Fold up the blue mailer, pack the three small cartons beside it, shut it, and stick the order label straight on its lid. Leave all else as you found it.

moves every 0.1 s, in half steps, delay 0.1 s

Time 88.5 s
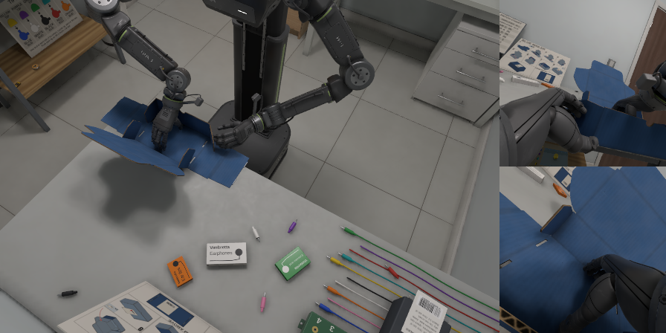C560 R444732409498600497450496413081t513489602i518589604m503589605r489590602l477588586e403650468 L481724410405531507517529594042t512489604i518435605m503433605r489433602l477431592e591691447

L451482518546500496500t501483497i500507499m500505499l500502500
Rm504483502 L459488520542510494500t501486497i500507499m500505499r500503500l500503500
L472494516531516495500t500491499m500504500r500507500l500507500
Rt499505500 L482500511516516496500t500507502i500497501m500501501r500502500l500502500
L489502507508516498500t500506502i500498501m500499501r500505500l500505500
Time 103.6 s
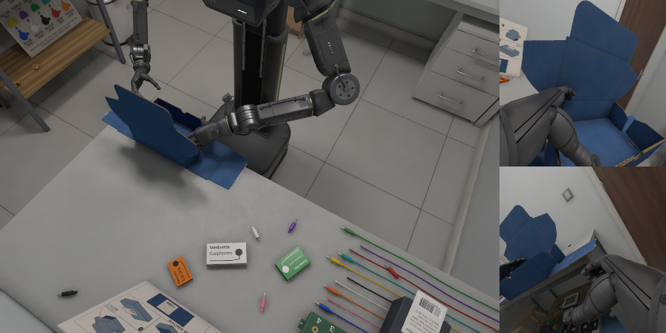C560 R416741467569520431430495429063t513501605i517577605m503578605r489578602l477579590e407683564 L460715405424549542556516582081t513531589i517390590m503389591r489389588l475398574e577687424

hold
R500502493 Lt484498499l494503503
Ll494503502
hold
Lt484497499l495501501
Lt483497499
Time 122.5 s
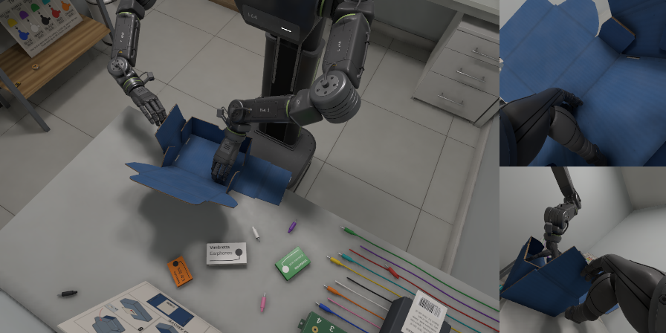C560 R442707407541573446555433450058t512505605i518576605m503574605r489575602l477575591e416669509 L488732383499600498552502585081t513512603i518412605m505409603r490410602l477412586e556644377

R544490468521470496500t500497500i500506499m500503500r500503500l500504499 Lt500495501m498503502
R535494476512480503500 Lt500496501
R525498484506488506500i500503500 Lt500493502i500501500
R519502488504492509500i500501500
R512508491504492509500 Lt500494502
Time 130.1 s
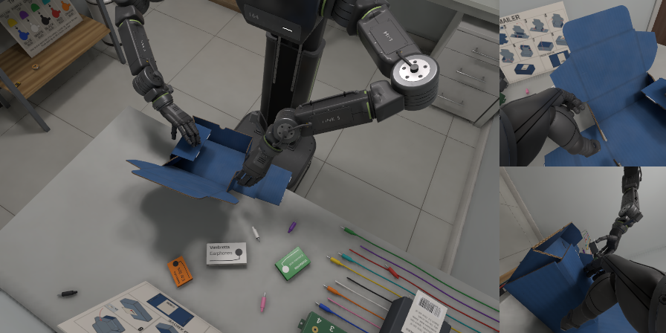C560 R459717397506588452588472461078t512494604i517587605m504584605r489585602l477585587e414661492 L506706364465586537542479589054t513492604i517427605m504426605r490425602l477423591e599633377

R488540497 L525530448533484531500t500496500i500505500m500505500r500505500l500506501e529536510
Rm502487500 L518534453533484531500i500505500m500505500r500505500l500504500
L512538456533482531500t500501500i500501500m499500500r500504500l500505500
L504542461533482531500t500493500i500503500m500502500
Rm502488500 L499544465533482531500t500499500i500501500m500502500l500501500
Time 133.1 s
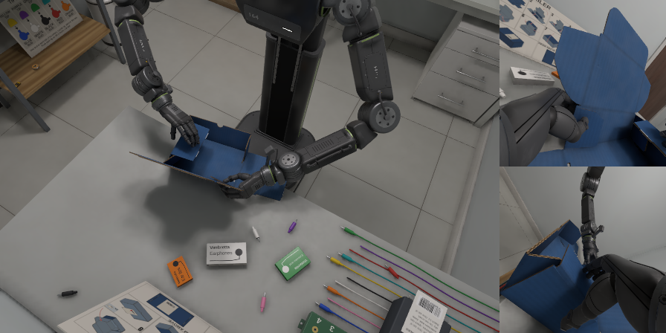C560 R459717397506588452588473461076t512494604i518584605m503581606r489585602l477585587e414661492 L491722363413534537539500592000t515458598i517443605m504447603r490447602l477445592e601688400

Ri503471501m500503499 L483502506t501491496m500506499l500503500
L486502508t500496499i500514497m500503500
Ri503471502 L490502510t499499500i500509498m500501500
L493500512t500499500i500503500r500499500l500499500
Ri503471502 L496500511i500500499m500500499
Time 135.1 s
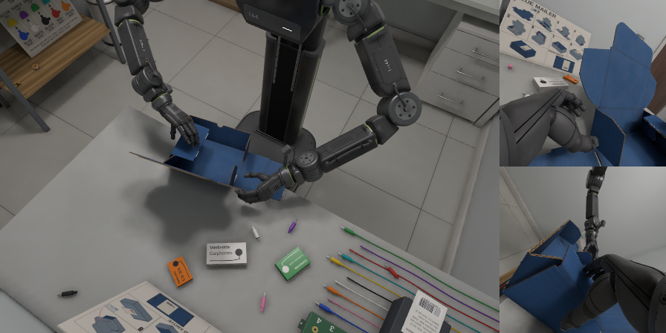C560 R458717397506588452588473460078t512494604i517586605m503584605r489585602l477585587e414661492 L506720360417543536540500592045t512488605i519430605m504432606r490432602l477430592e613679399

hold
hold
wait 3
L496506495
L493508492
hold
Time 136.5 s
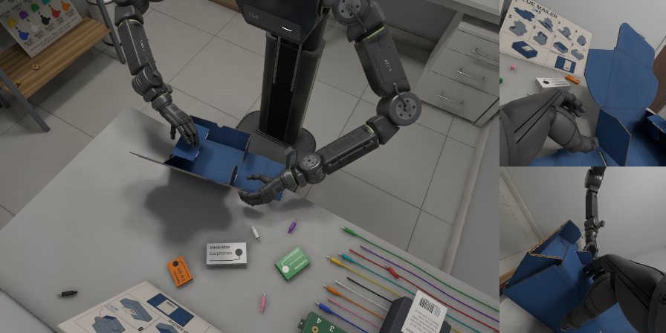C560 R458717397506588452588472460078t512494604i517586605m503584605r489585602l477585587e414661492 L506721359418545536541502591045t512489605i518432605m504432605r490431602l477430592e612680399

L499514509460518486500i500498500m500498500l500498500
L498514511457520487500t500502500i500498500m500498500r500498500l500499500
L498516511457520487500t500502500i500497500m500497500r500498500l500498500
L500516512460520486500t500502500l500499500e502500501
L499518509463518488500t500502500r500498500l500499500e500498500
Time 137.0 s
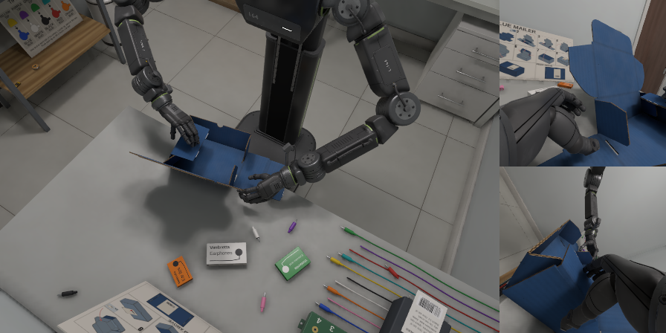C560 R458717397506588452588472460078t512494604i517586605m503584605r489585602l477585587e414661492 L507724362427562530554523581052t512493605i518428605m504428605r490428602l477426592e613681400

L500522507471514490500r500499500e498504503
L500526504479510493500e497514510
L499530502487506495500
R494536494508502509500 L498532499
R496526495511498497500 L498526496
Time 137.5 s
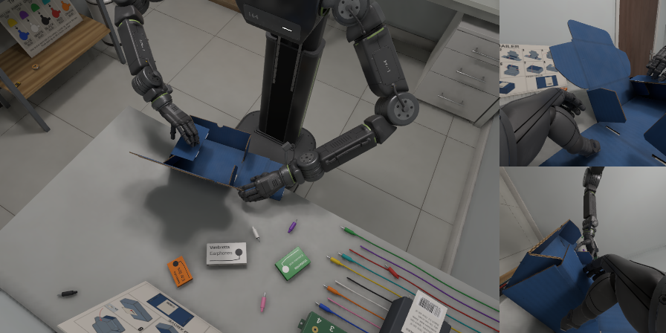C560 R458717397506588452588472460078t512494604i517586605m503584605r489585602l477585587e414661492 L507728363433570525561533572054t513494605i518428605m504427605r490427602l477425592e612683402

R497514494514492483500
R499502495517488471500
R498490496516486463500t500501500i503469500r500499500l500499501 Lt493503500
R489480503514490460500i501473499 Lt490504500
R478470510512496459500i499493500m500499500r500499500l500498501
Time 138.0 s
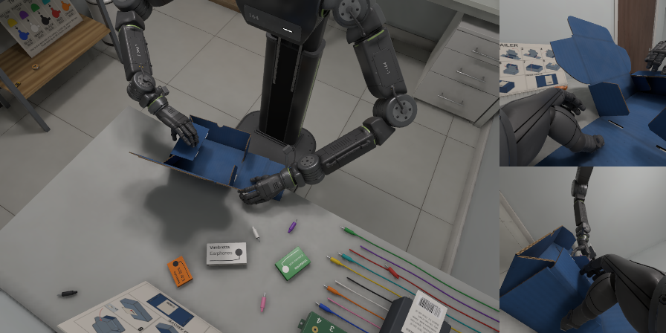C560 R459716396525588460583459463070t512495604i522570607m503584605r489584602l477584588e417666490 L508730362434571525562532572051t522491604i518428605m504427605r490427602l477425592e612684402

R460464518511500460500t500501500i499505499 Lt487506500
R444462525509504464500t500505500i499509499m500495500r500495500l500496502 Lt486506499
R424466532506508466500t500502500i500512499m500498500r500498500l500499500 L497508505t484507499
R408474539501512470500t500502500i499509499m500497500r500498500l500499501 Lt483507499
R395490546498514476500t500499500i497510499m500500501r500501500l500501500 Lt481507499
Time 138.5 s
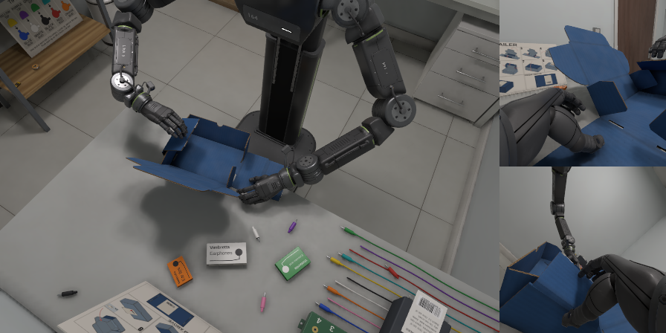C560 R450709401546581465570442458066t512498604i521573606m503581605r489581602l477581590e416667495 L507730363434571525562532572052t520492604i518428605m504427605r490427602l477425592e612684402

R392504547497516482500 Lt479507498
R406516543492520491500m500501500 Lt478508498
R428522537487524499500 Lt477508498
R442524533483528506500 Lt476508497
R453522530483528509500 Lt475509496
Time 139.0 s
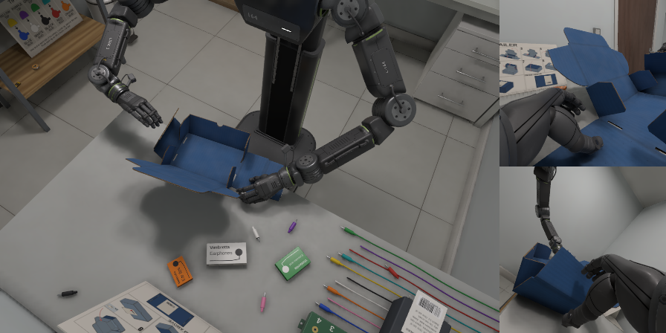C560 R432710409548575455559434454071t512497604i518581605m503581605r489582602l477581589e416668504 L507730363434571525562532572052t518492605i518428605m504427605r490427602l477425592e612684402

R467516521487520506500 Lt475509496
R482510511493512505500 Lt474509495
Lt473509495
Lt473510495
hold
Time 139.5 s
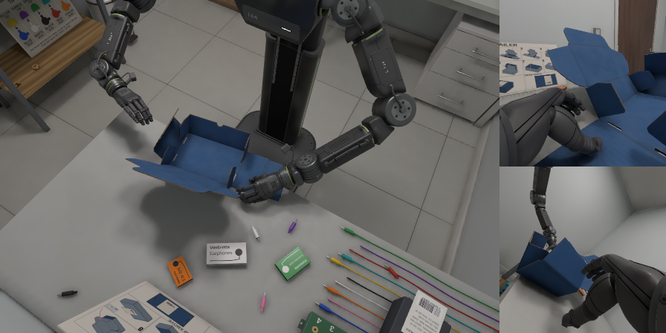C560 R426713412540573444556433452071t512497604i518581605m503581605r489582602l477581589e416669510 L507729363434570525562532572053t517493604i518428605m504427605r490427602l477425592e612683402

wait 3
R503500499 Lt473509494
R504500500
hold
R504500498 Lt473508494
Lt475508494
Lt477508495
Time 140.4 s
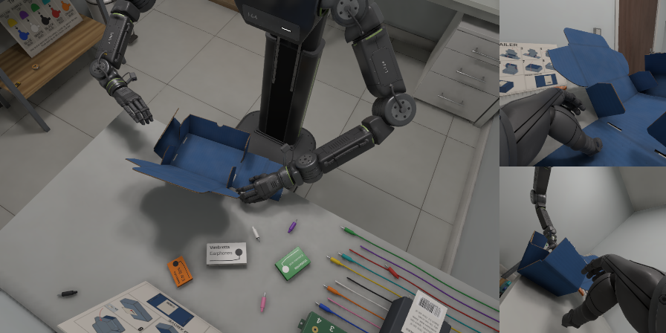C560 R426713412540573444556433452071t512497604i518581605m503581605r489582602l477581589e416669510 L506729363434570525561532572053t517493604i518428605m504427605r490427602l477425592e612683402

Lt479508495
R505494499501502498500 L503512499t476507495
R528462500499514495500 L504500500t477508495
R552428502499528490500 L508488498t478507496
R575404502500538488500 L510476499t481507496
R586398499503544488500 L511470502499500502500t485509496i500497500m500498500r500498500l500498499
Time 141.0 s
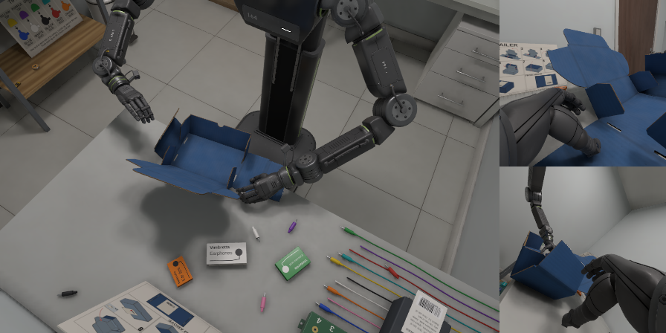C560 R430706412537572441550431447071t512497604i518581605m503581605r489582602l477581589e416665518 L507728363434571525562532572053t510493603i518428605m504427605r490427602l477425592e613682401

R587406493507546488500 L512472511504498505500t492509497
R588418488510546490500 L511476525509494508500t501506500i500496500m500495500r500496500l500496499
R586434483517546491500 L511480534513492510500t510501504i500495500m500495500r500495500
R584448479520544493500 L509480537515492511500t510503504i500492500m500491500r500491500l500493497
R579462474524542495500 L505480535516492512500t508502503i500493500
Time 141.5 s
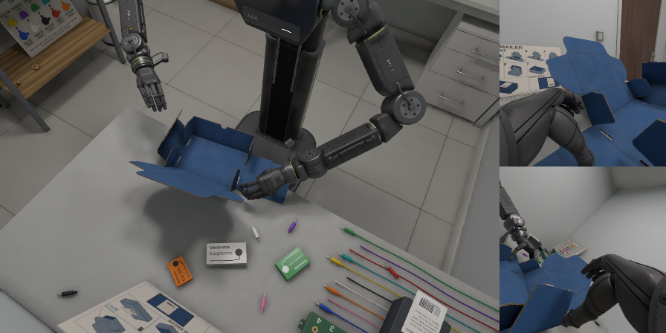C560 R447690409522574437526433430071t512497604i518581605m503581605r489582602l477581589e413655522 L509724366431567526558531575068t505503602i518422605m504422605r490422602l477421590e617678401

R575480474530540496500 L503478534519492511500t504499501i500498500m500498500r500498500l500497499
R573498477535536499500 L502476533519492511500t504504500i500496500m500495500r500495500l500496498
R574514480540532502500 L499470530519492511500t503502500i500498500m500498500r500498500l500499499
R573526485542526503500 L495468529519492511500t502507499i500493499m500492500r500493499l500495497
R574536487545524503500 L491464525519492511500t501502500i500499500m500499500r500499500l500499499
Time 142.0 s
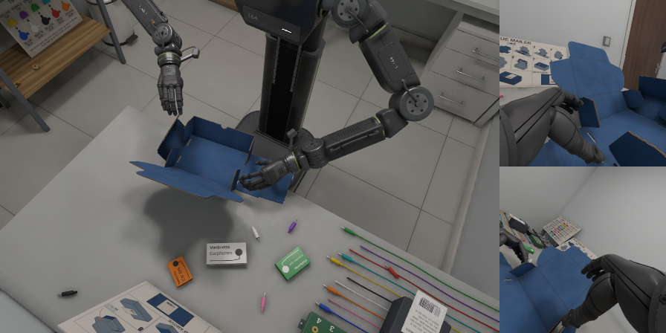C560 R461688404509586450504449414071t512498604i518581605m503581605r489582602l477581589e411652503 L509719372424558530552525582080t512507604i518414605m504415605r489414603l477416588e621673400

R571546492546520504500 L487464523518492508500t500505498i500495498m500494499r500494498l499495497
R573552498548518505500 L483464518518492508500t500501499i499500500m499500500r500499500l499498499
R571560504548514505500 L478464515519494506500t500505497i500495497m500494498r500494498l499495497
R572566511549512503500 L474466513521494507500t500503499i500495498m500497499r500497499l499495497
R572572519549508503500e547518398 L468468507521494507500t500508496i500488494m500491496r500492495l500492494
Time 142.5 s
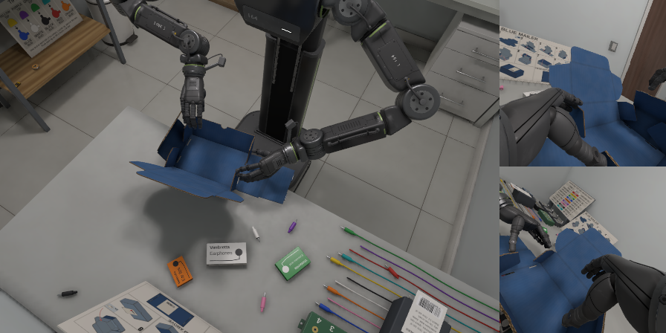C560 R475699403502598479493479403071t512498604i518581605m503581605r489582602l477581589e416656480 L506712376419549532546517587081t513513602i517411604m503409604r489408601l477413586e619667395

R569572524549506503500e544500403 L464470507521494507500t500505498i500496498m500498499r500499499l500498498
R551554520535502504500e535492428 L459472504519494506500t500505497i500490494m500494496r500494496l500493495
L453474501520496505500t499508494i500489492m500491493r500492495l498490491
L450478499520496505500t500513490i500484489m500489492r500486490l497487488
L444482498522496506500m500490492
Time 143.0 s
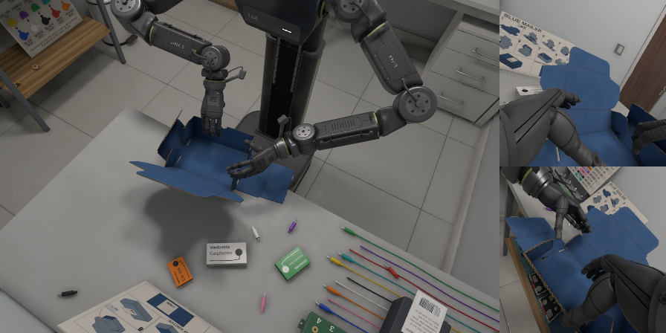C560 R486710407500600503490503401071t512498604i518581605m503581605r489582602l477581589e422656467 L498706376416541536542506591081t512523597i517399598m503398598r489398595l476404579e613665390

L442488497522496506500t500506494i500493493m500493494r500493494
R501500503 L443492495520496505500m500496497e444500473
L459496495l500497496e457496478
L476496498
L491498499502498501500l499497496
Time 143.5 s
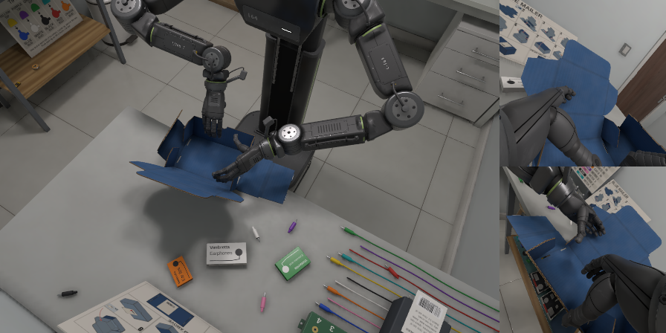C560 R486710407500600504490504401071t512498604i518581605m503581605r489582602l477581589e422656467 L488704375414533539540496592081t512531589i517390590m503390591r489389588l475398573e604665385

hold
L499498502
hold
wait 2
L501498503
R497498505 L503496506
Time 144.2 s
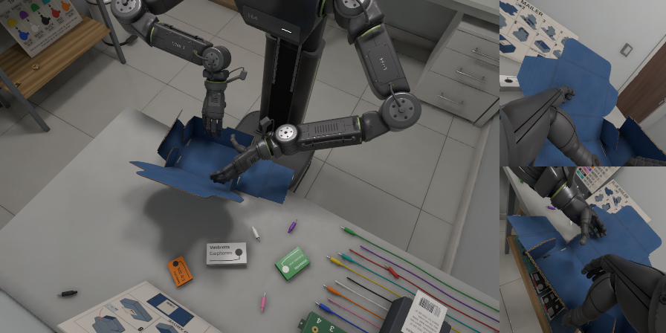C560 R486710407500600504490504401071t512498604i518581605m503581605r489582602l477581589e422656467 L487704375414532538539495592081t512531589i517390589m503389591r489389588l474396571e604665385

L503494506
hold
hold
hold
R502506501 L501500503
R512534495503502499500e511500481 L503504502
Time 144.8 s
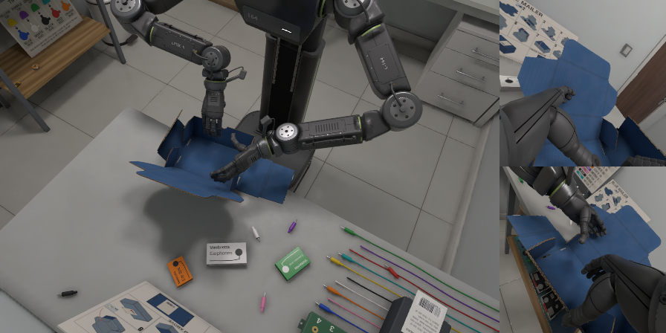C560 R485710408500600504490504401071t512498604i518581605m503581605r489582602l477581589e422656468 L487703376413532538539495592081t512531589i517390589m503389591r489389588l474396571e604665385

R519566488505502499500e522510469 L505508499497500501500
R515584481507502500500e527522469 L508512498
R507586476507502500500e525528477 L509516496497500501500
R499576478507500500500 L511516497496502500500
R496564484507500500500 L509516496
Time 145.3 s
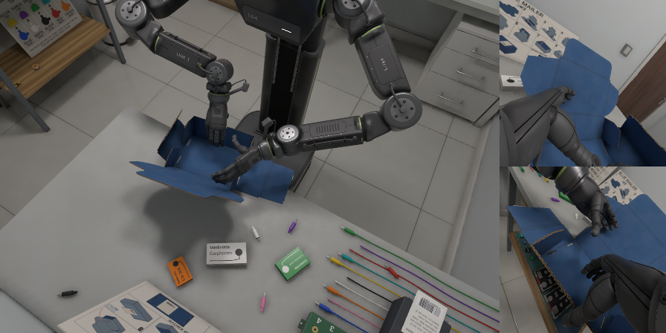C560 R487723404501600508489508401071t512498604i518581605m503581605r489582602l477581589e426660463 L488705375413532538539496592081t512531589i517390589m503389591r489389588l474396571e605667387

R496552491505500499500 L509516496495500501500
R498542496508500498500 L508516498
R499524497513500498500 L508516502
R498510499520500498500 L508516509
R499508497525500496500t501501500 L507514516
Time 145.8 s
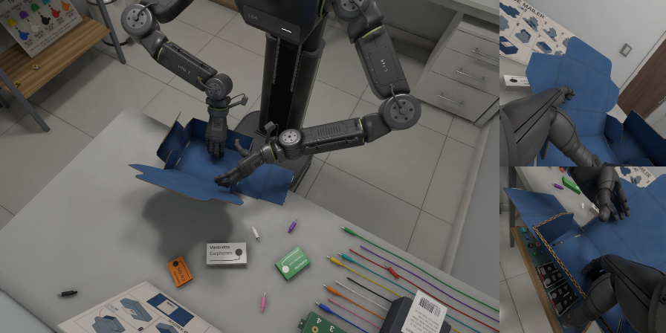C560 R487730402502599513489513401071t512497604i518581605m503581604r489582602l477581589e429662461 L490708374413533537539499592081t512531589i517390589m503389591r489389588l474396571e607671389

R498506496530500496500 L508512523
R498506496532500497500t501502500m501501501 L510508527
R499506497532500497500m501501502 L511508529l499499498
R500508500524500498500 L511508529
R501510503517500498500m501502502 L509510528502500501500
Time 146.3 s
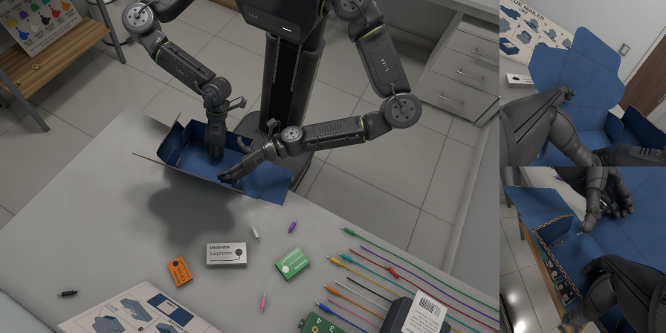C560 R487729401504596528490529405068t512498604i518579605m503579605r489582602l477581589e431659457 L492710379413534537539501592081t512531589i517390589m503389591r489389588l475395571e609671391

Ri499502500m501503501 L509512528
L508514526501500503500l498497496
Rt501500500i500503500m501504501 L508516526499502502500
L507518525496502502500l498498497
Rt500499500m501504501 L507520520491500504500
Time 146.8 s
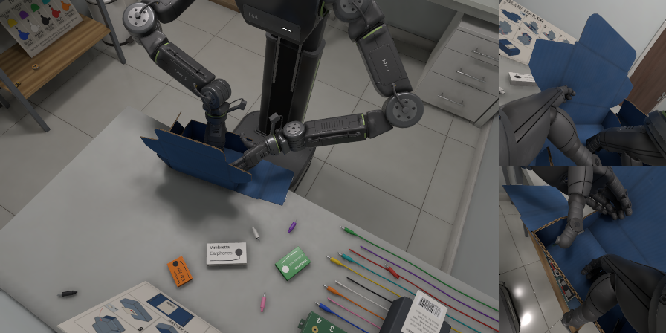C560 R487728401504595531490531406068t513499604i518580605m503580605r489582602l477581589e431659456 L494711384413535536540505592081t512531589i517390589m503389591r489389588l474394568e611673393

L504522514487500506500l498500500
R500514504507500500500i500503500m501504501 L501520510485500505500
L500518507487500506500l498500500
L500516504490500506500l498501501
R500514504504500500500m502505501 L499514502493500505500
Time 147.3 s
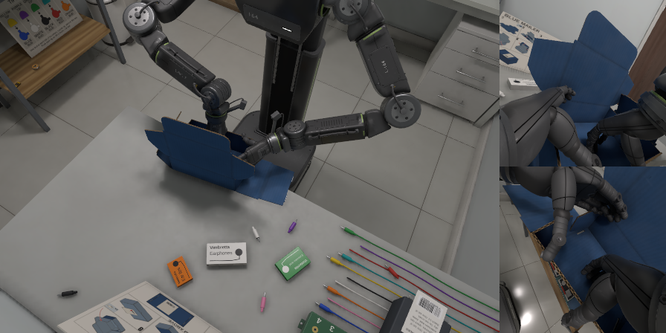C560 R487728401504595531489532406070t513498604i518580606m503580605r489582602l477581589e431659456 L495714386412537531539517590081t513531589i517390589m503389591r489389588l474393568e612678397

R500510507496500502500i499504499 Ll498500500
R498506511485500503500 Ll498499499
R500496512477500503500 Lt494499500
R502484513473500503500i501500500e480498523 Lt492499500l498500501
R503458511468500503500i501498500 Lt491499501l498502502
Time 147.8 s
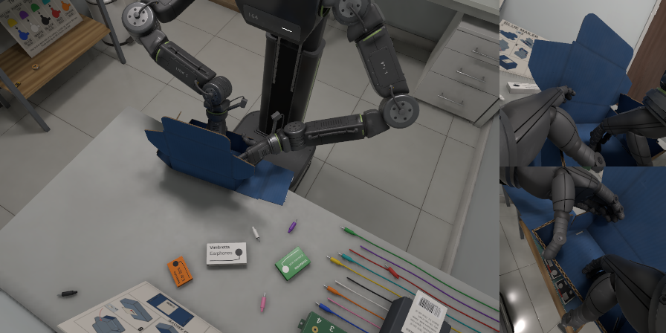C560 R487728402502597522489523403074t513497604i517584605m505584606r489582602l477581589e429660459 L495715386412537529539521590081t518532588i517390589m503389591r489389588l474393567e612679398

R500432512467500502500i501497500m499498499 Ll498502503
R489408515471500502500i500498500m499496499 Lt491499501
R477398517476500502500 Lt488498501
R476420514485500503500 Lt487498501l497500500
Lt486498501
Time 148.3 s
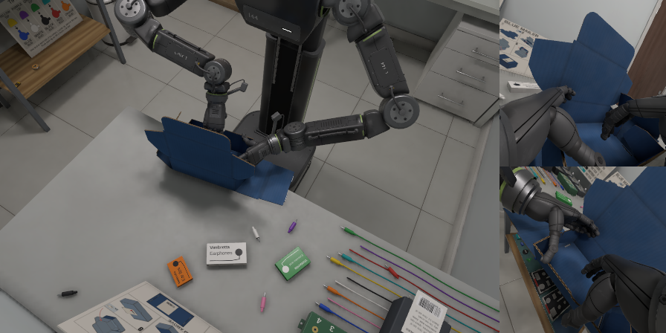C560 R485714404501600503488503401071t513497604i518581605m504581605r489582602l477581589e422655466 L495715386412537530539520590081t518532588i517390589m503389591r489389588l475395570e612679398

Rm499500500 Lt486498501
Lt485498500l497500500
Lt485498500
Lt484498500
Lt484498500
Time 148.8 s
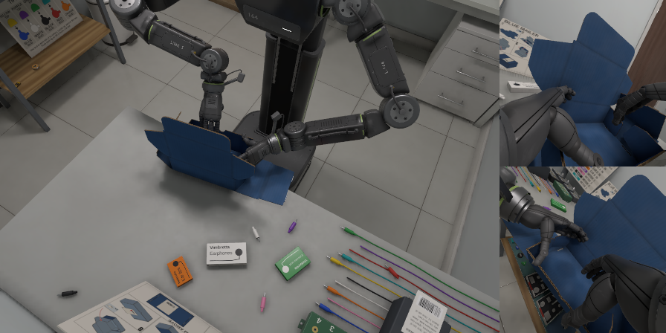C560 R484710405500600500489500401071t513497604i518581605m503581605r489582602l477581589e422653467 L495715386412538530539520590081t516532589i517390589m503389591r489389588l474395570e612678397

Lt483498500l497500500
R499500497 Lt483497500
Lt482497500
L497508501500502504500
Lt481497500l497500499
R501500498
Re499494497 Lt480497499l496500499
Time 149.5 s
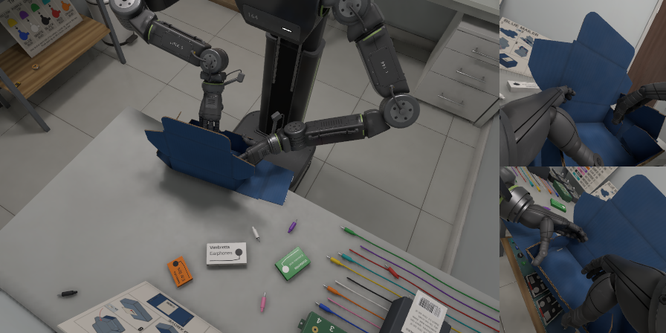C560 R484710405500600500489500401071t513497604i518581605m503581605r489582602l477581589e422653467 L495714386412537530539519590081t515532589i517390589m503389591r489389588l474395570e612678397

Ll496499498
Ll496499498
R507518495503500499500 Lt481497499
R520550489508498498500 Ll496499498
R523578483513498498500
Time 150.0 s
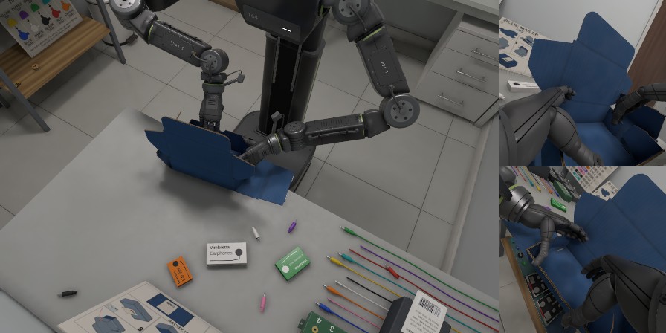C560 R485712404500600502489502401071t513497604i518581605m503581605r489582602l477581589e423654465 L495714386412538530539519590081t515532589i517390589m503389591r489389588l474395569e612678397

R517588482513498498500e530538476 Ll496499498
R508584486512500500500 Ll496499497
R502572489510500499500
R498560492507500500500
R499550495507500500500 Ll496499497
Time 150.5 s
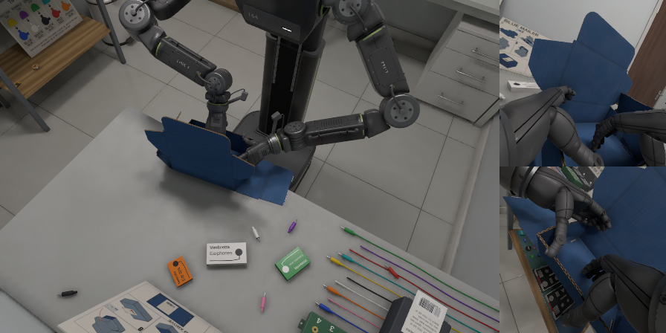C560 R487728402501599510490510401071t513497604i518581605m503581605r489582602l477581589e428661461 L495715386412538530539519590081t514531589i517390589m503389591r489389588l473394569e612678398

R499534495510500499500 Ll497500499
R499520497515500497500 Lt490498500l501500500
R498512499523500497500m501502501 Lt489497500l503500500
R499510497527500497500m501502501 Lt491498500
R501510498524500498500 Lt492498500
